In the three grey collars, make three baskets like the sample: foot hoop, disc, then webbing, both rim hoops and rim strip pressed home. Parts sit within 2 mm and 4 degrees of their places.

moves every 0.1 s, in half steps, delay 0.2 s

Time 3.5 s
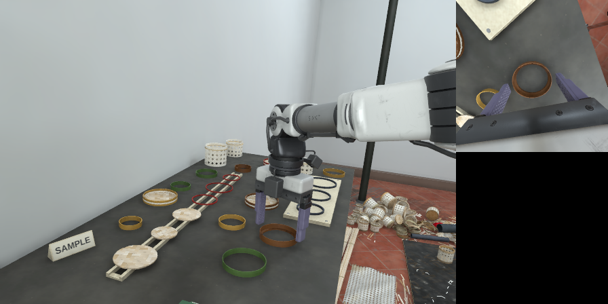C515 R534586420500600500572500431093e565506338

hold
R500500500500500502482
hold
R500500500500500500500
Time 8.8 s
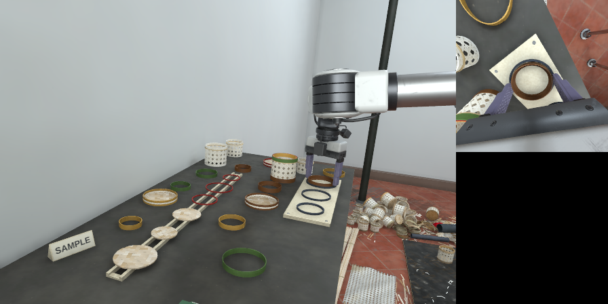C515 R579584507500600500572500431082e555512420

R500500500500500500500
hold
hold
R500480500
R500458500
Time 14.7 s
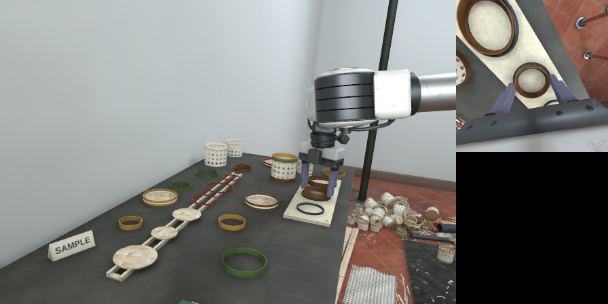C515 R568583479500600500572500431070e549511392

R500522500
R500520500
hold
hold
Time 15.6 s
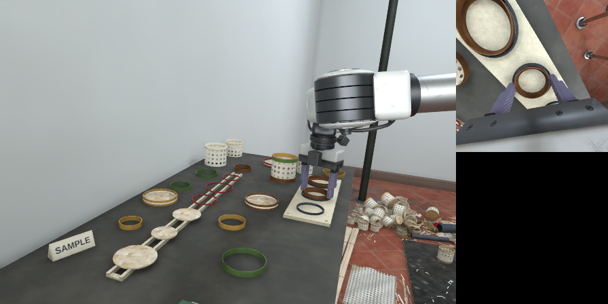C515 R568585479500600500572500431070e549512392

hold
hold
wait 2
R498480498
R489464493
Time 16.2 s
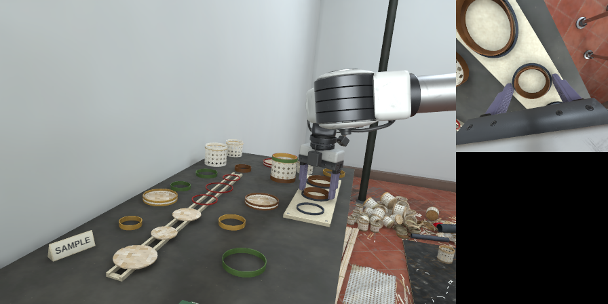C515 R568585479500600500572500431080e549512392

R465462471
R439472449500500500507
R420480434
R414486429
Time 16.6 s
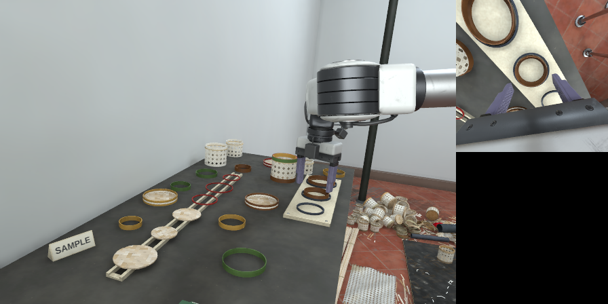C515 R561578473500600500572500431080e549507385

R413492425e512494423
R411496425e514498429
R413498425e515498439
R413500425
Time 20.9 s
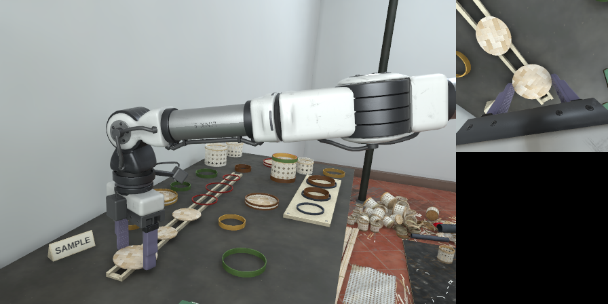C515 R464584392498600500572501431076e551511369

R549462552
R564466563
R570472572e511486465
R573478576500500500500
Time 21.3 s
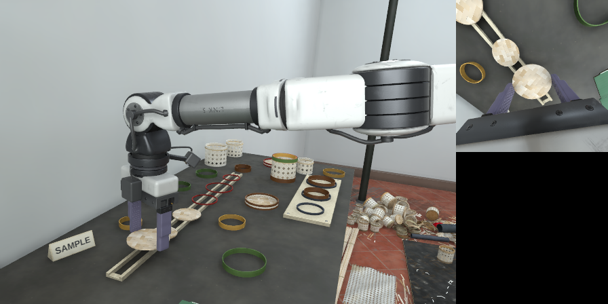C515 R472577401497600500572502431076e554506359

R573482578
R573486576
R575488576
R575490578
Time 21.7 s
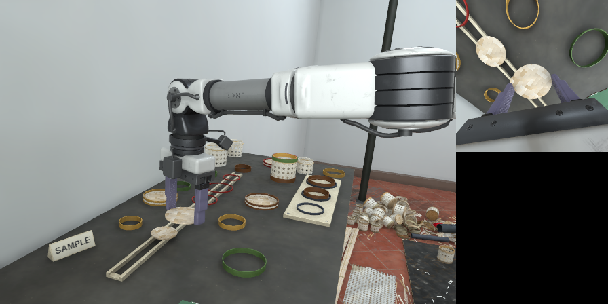C515 R488573417497600500572502431076e555503356

R575492578500500500500
R575494576
R575494576
R575496578
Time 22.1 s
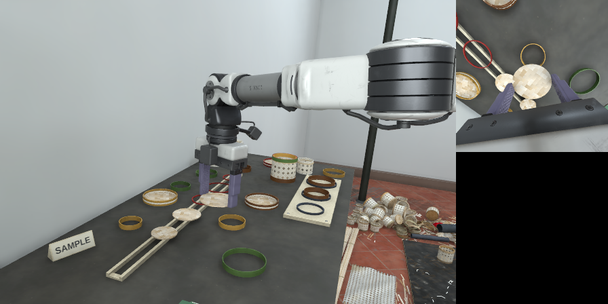C515 R504572433497600500572502431076e554501358

R575496578e489504535
R575498576e488508543
R575498576500500500500
R577500578
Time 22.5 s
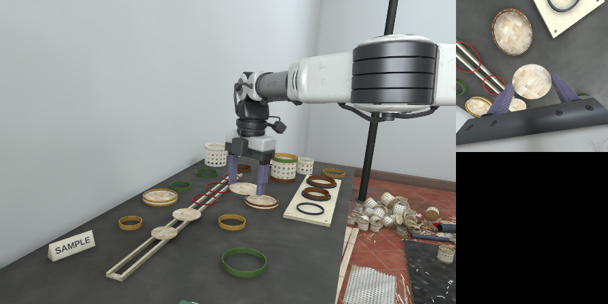C515 R520571449498600500572502431076e552502366

R577502578
R575500576
R575500576
R575502576
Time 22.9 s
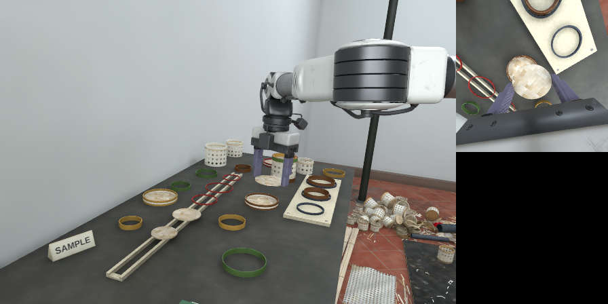C515 R537571465498600500572501431076e549502378

R575504578
R577506576
R577506576
R575508576e509512582
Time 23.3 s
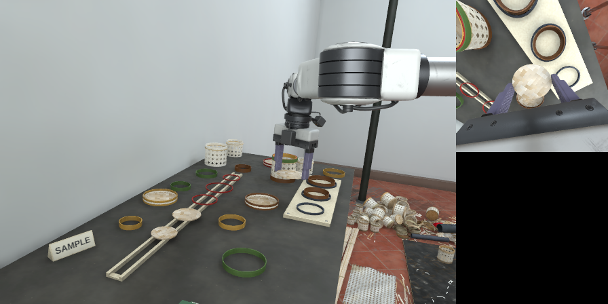C515 R553571482498600500572501431076e549502394

R575510576e513514581
R570512568e516516575
R559510559
R544514542
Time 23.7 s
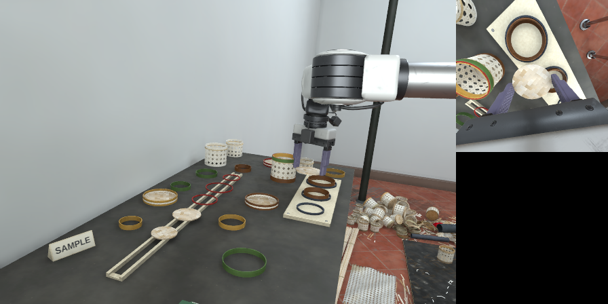C515 R569573498498600500572501431076e551505412

R526514528
R511508513
hold
hold
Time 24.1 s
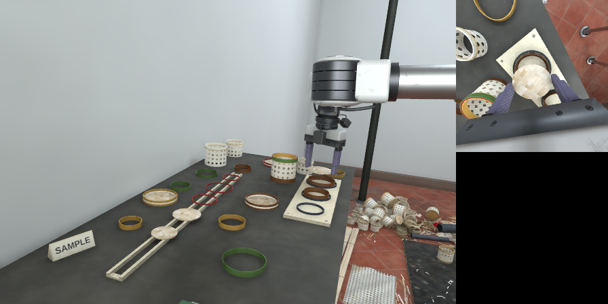C515 R576576506498600500572501431076e554506419

hold
hold
R506512503500500498500
R512522505502500496500
R510526503
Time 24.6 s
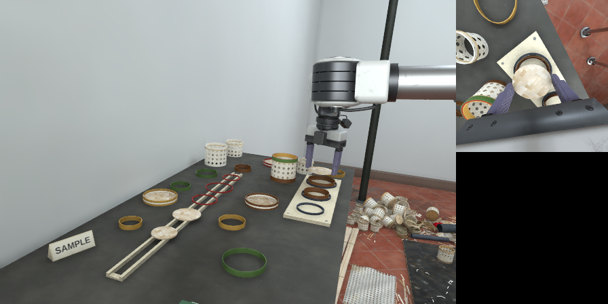C515 R577576506498600500572502431076e554507420

R504524500
R500520500
R500516500500500500507
hold
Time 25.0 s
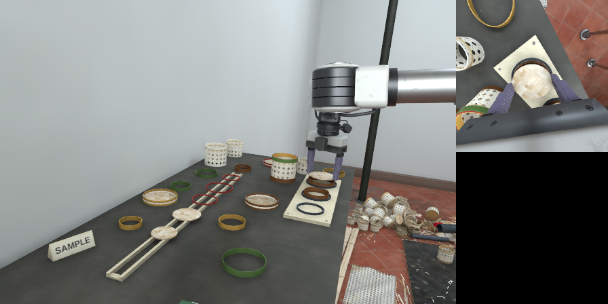C515 R579581507500600501572501431076e554510420

hold
hold
hold
hold
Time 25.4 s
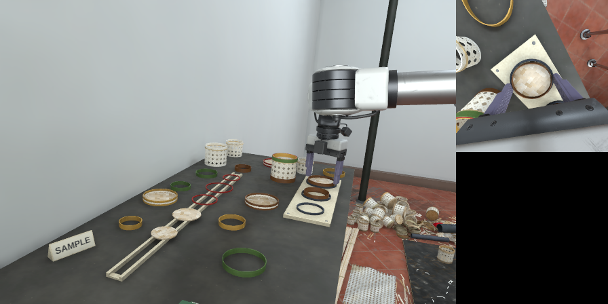C515 R579583507500600501572501431083e554510420

R500480500
R494460497
R472446482
R449444464500500500492
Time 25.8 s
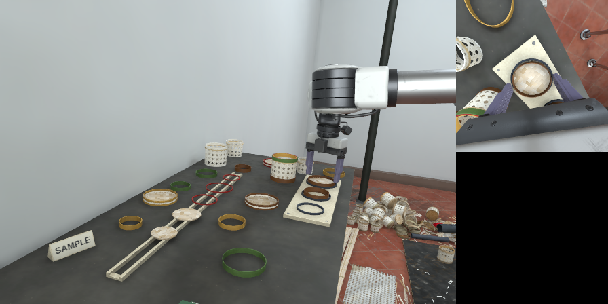C515 R578579506500600501572501431083e554508420

R428454450
R415470439
R408484435
R406492434e490496427
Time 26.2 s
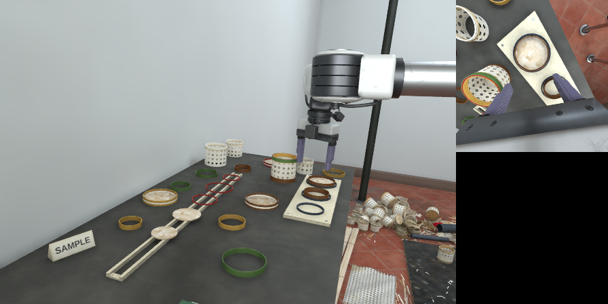C515 R564569497500600501572501431080e550503407

R406498434e492502432
R406504434e497502438
R406506436e499504442
R406506436
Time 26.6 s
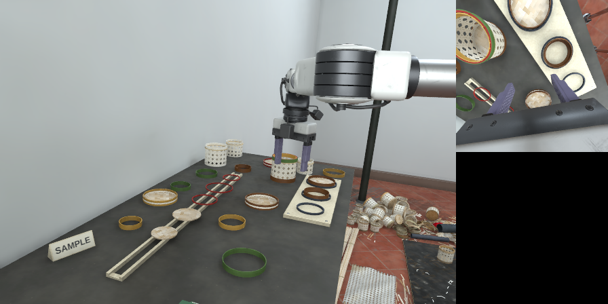C515 R547569484499600501572501431075e549502395

R408514433
R408512433498500502500
R408514433
R408516435
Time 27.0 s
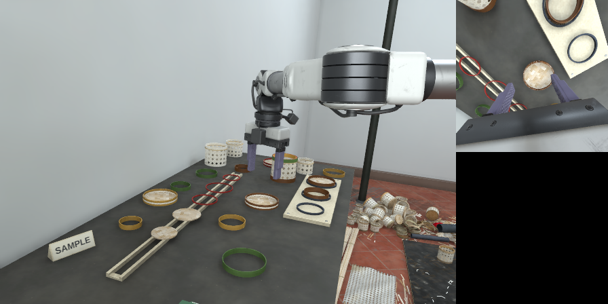C515 R524571469499600501572501431075e549503382

R408518433
R410520435500500500500
R410520435
R410522437
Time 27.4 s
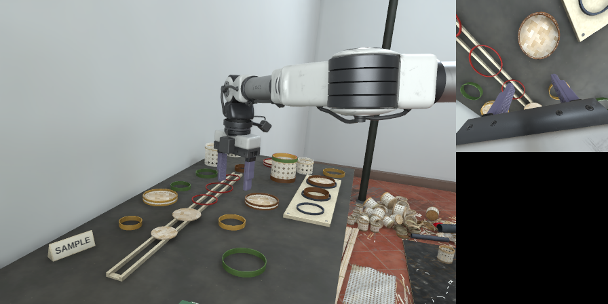C515 R504574455499600500572501431075e550505376

R417524441
R427524448
R447520462
R466514477
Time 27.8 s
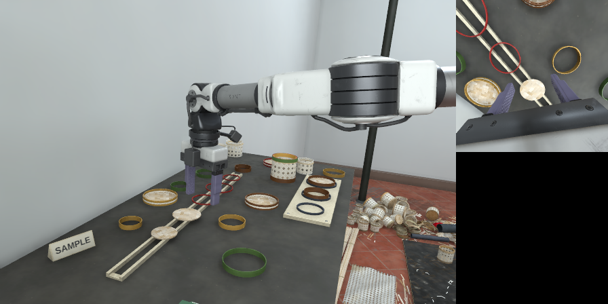C515 R486579442498600500572501431075e550507378

R485508489
R496502496
hold
R500500500
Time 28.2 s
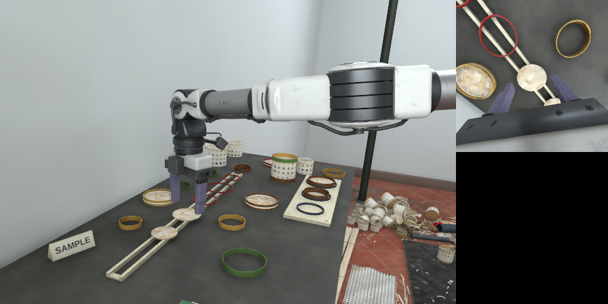C515 R482580439498600500572502431075e550509379

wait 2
R500514502
R502526502500500498500
R502526502
R500516500
hold
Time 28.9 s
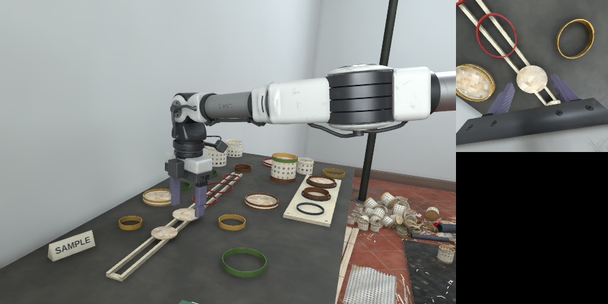C515 R482583439498600500572501431075e550510380

R500502500
R500500500500500500486
hold
hold
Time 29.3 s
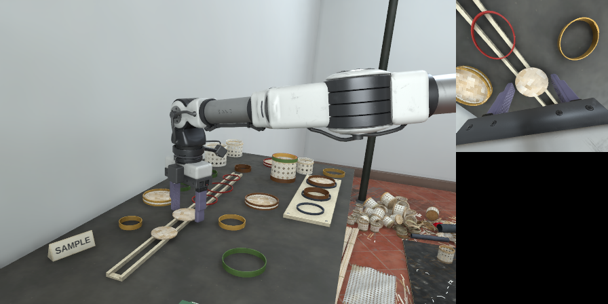C515 R482585439499600500572501431075e550511380

hold
hold
hold
R504484504
R515468509
